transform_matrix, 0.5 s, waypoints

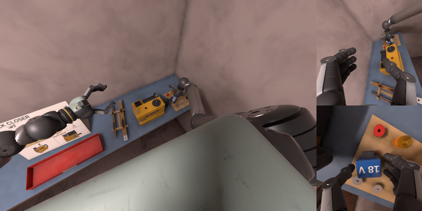R 567 -399 45, 14 10 -99, 59 -80 0, 71, tips 0 -45 145, 23 44 146, 0 44 146, -23 44 146. L 485 69 442, 46 -83 -31, -76 -18 -63, 64, tips 0 42 145, 23 -40 147, 0 -40 147, -23 -40 147. Base. Camera 117 -28 842, 48 -22 -85, -41 -91 0
right matrix: 0.792 0.594 0.139 0.567 0.586 -0.804 0.100 -0.399 0.171 0.002 -0.985 0.045; gripper: 0.071; thumb: 0.000 -0.045 0.145; index: 0.023 0.044 0.146; middle: 0.000 0.044 0.146; ring: -0.023 0.044 0.146
left matrix: -0.467 -0.758 0.455 0.485 -0.520 -0.181 -0.835 0.069 0.715 -0.626 -0.310 0.442; gripper: 0.064; thumb: 0.000 0.042 0.145; index: 0.023 -0.040 0.147; middle: 0.000 -0.040 0.147; ring: -0.023 -0.040 0.147
base: 0.000 0.000 0.000

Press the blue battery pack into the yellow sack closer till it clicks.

right matrix: 0.790 0.594 0.148 0.567 0.587 -0.804 0.097 -0.399 0.176 0.010 -0.984 0.045; gripper: 0.054; thumb: 0.000 -0.036 0.145; index: 0.023 0.035 0.146; middle: 0.000 0.035 0.146; ring: -0.023 0.035 0.146
left matrix: -0.467 -0.758 0.455 0.486 -0.520 -0.181 -0.835 0.069 0.716 -0.626 -0.310 0.441; thumb: 0.000 0.041 0.145
base: 0.000 -0.001 0.000
